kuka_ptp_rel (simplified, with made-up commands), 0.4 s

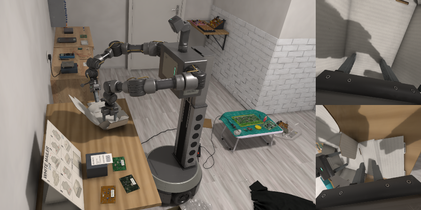R joints 82 38 -100 72 -53 29 -58, 597 -227 56, -3 59 -80, 12 -80 -59, 21. L joints 87 -3 -112 67 -64 6 81, 558 -6 15, 1 -8 -100, -99 -15 0, 70. Torso joints 745. Base. Camera 928 1504 1139, -37 -76 -53, -92 39 8

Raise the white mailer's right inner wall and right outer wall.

R: PTP_REL {A1 5.26, A2 -2.87, A3 -5.75, A4 1.29, A5 -7.35, A6 -9.38, A7 1.15}
R: GRIP(47.9)
L: PTP_REL {A1 -0.02, A2 -0.02, A3 -0.03, A4 -0.11, A5 0.02, A6 0.06, A7 -0.08}
L: GRIP(69.7)
